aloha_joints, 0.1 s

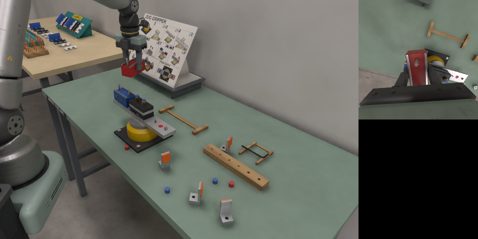R joints 14 24 -22 95 10 63 -13, 484 -267 1042, 0 0 -100, -44 -90 0, 46. Torso joints 511. Base. Camera -528 -466 1433, 85 2 -53, 2 -100 0
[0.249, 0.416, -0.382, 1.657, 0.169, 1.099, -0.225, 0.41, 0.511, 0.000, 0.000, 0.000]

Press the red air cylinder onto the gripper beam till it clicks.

[0.243, 0.369, -0.464, 1.710, 0.181, 1.103, 0.015, 0.32, 0.511, 0.000, 0.000, 0.000]
